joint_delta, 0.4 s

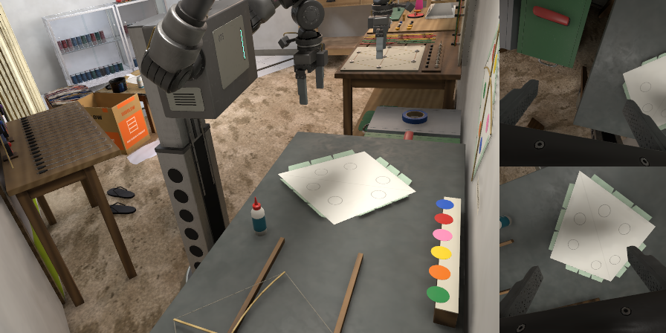R joints 141 4 -124 124 -38 27 -144, 386 -62 318, 0 0 -100, 15 99 0, 110. L joints 128 38 -128 99 -72 27 146, 532 343 313, 0 0 -100, 0 -100 0, 110. Torso joints 754. Base. Camera 651 -1077 713, -38 78 -50, 92 36 -14

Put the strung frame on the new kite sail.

R450607472544428442834500 L500499500499500500500500 B500500500
